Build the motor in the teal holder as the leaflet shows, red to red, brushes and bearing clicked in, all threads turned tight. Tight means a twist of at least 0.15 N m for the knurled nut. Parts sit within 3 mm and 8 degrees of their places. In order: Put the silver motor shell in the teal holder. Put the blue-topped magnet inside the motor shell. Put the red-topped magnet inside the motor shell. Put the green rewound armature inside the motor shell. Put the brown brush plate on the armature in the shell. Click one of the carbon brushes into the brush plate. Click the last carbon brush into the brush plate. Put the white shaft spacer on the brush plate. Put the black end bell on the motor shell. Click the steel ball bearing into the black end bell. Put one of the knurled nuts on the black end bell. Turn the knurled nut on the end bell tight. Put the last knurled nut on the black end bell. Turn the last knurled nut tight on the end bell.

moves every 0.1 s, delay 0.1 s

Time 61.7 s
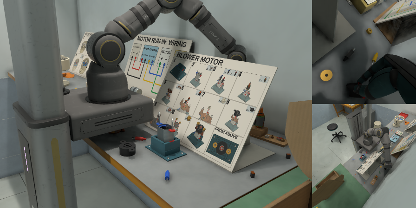C517 R563591521520596482448526581000t513531604i514546605m505536562e509490505

Rm500500497
hold
R500498500t501506498m500500497
R500493500
R500486500
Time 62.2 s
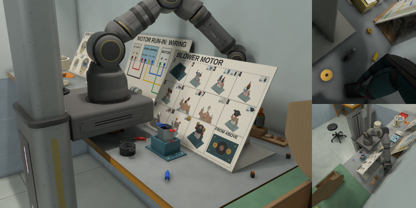C517 R563591521520596482448526581000t513532604i514546605m505537558e509490505

R500480500m500500497
R500479500
R500485500
Rm500501498
hold
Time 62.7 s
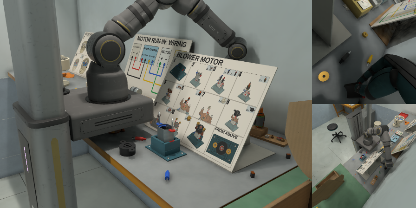C517 R563584521520596482448526581000t513532604i514546605m505537554e506487504

hold
R500488499
R500475499
R499460499
R499451499
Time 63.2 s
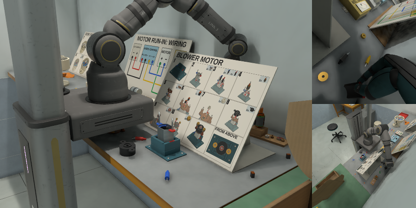C517 R563580521520596482448526581000t513532604i514546605m505538553e505485504

R499445499500501500500e480481496
R500442499
R500441499
R499441499
R498442499
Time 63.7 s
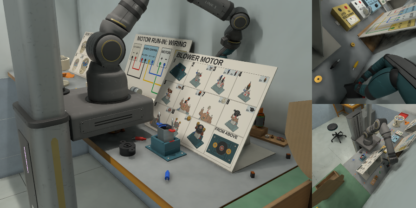C517 R562557520520596482448526582000t513532604i514546605m505538553e497477501

R497442500501502500500
R496443500503506501500
R494445500505510501500
R494451500506512501500
R493458501506512501500
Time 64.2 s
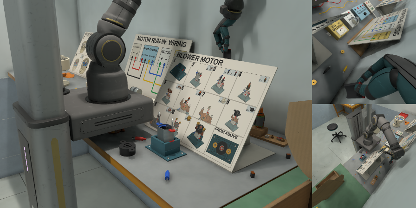C517 R561532520519597484453523585000t513532604i514546605m505538553e490472497

R494467501505510500500
R495475501503508500500
R498485500502505500500
hold
hold
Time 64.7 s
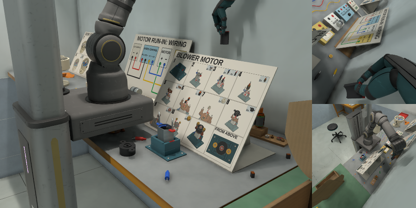C517 R558518521517598487466518592000t513532604i514546605m505538553e485469494

hold
R500500500
B499500500
B491497500
B477492500
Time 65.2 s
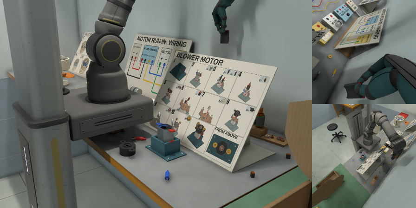C517 R558518521516598488466517593000t513532604i514546605m505538553e485469494

B463487500
B454485501
B451484501
B455485500
B466488500
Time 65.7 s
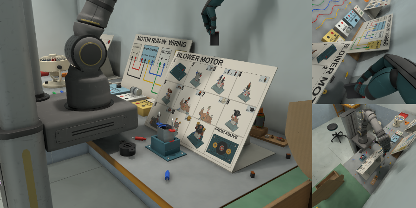C517 R544517502516598488466517593000t513532604i514546605m505538553e473469478

B482494500
B493496500
B494491500
B489481500
B482472500
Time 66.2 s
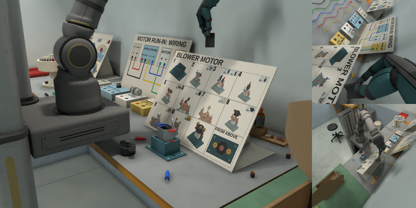C517 R541518494516598487466517592000t513532604i514546605m505538553e468469468

B476464500
B472457499
B469451499
B466446500
B464444500
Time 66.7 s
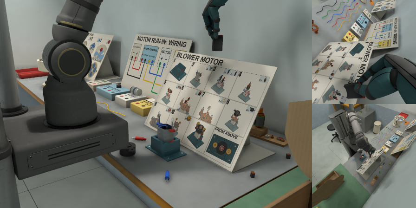C517 R542517467516598488466517593000t513532604i514546605m505538553e469469444

B463443499
B464444499
B465446500
B468450500
B472456499
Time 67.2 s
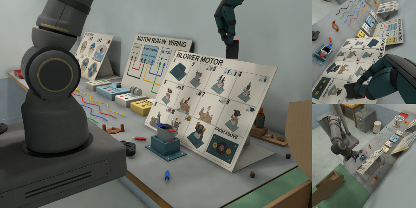C517 R544517432516598488466517593000t513532604i514546605m505538553e471469408

B477463499
B481472500
B487481500
B493490500
hold
